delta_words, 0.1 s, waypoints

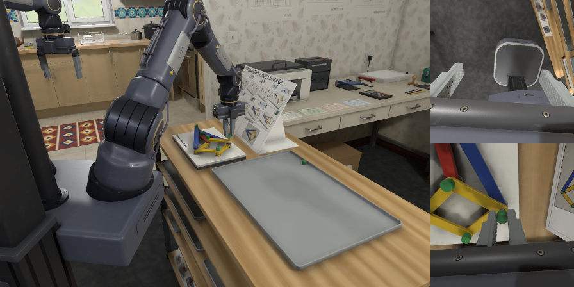R 45 454 1058, 0 100 0, 91 0 41, 15. L -534 209 1033, 0 100 0, 99 0 -14, 110. Base. Camera 536, -1 42 91, 100 2 0

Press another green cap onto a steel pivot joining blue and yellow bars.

R down 14 tipaway 0 close 15 L right 0 tipaway 0 B500500500
